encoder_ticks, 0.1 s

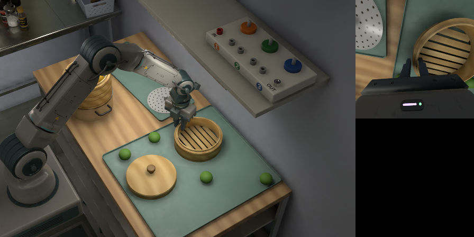R joints -9 48 -11 89 12 45 -29, 636 18 50, 0 0 -100, 38 -92 0, 20. Torso joints 537. Base. Camera -55 -1014 1442, 37 56 -74, 85 -53 2
1946,2590,1924,3057,2183,2555,1714,20,537,0,0,2048

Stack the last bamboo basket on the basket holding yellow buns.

1947,2595,1926,3058,2183,2549,1713,15,537,0,0,2048
